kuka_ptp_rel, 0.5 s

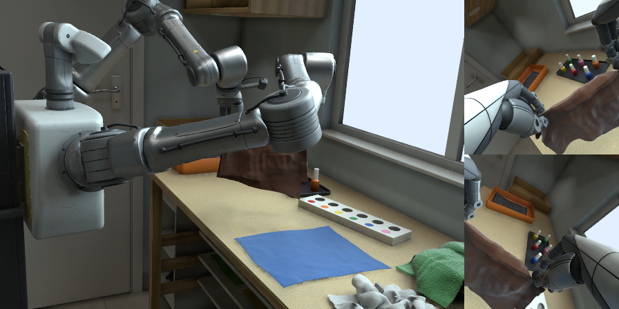R joints 95 69 -67 103 109 -64 1, 657 -178 222, 0 0 -100, 56 83 0, 0, tips 18 48 135, 26 58 136, 7 56 136, -11 51 132. L joints 141 24 -98 104 120 -94 149, 496 -82 222, 0 0 -100, -56 -83 0, 0, tips 20 -56 132, 24 -72 134, 6 -63 136, -11 -64 132. Torso joints 529. Base. Camera -233 -1204 517, 53 81 -25, 84 -53 5

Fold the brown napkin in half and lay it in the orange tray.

R: PTP_REL {A1 -0.19, A2 0.65, A3 0.21, A4 0.42, A5 0.26, A6 0.13, A7 -0.22}
R: GRIP(0.6)
L: PTP_REL {A1 0.24, A2 -0.53, A3 0.19, A4 -0.39, A5 0.25, A6 -0.28, A7 0.14}
SET_base({forward 30.7, left 51.5, turn_left 12.39})
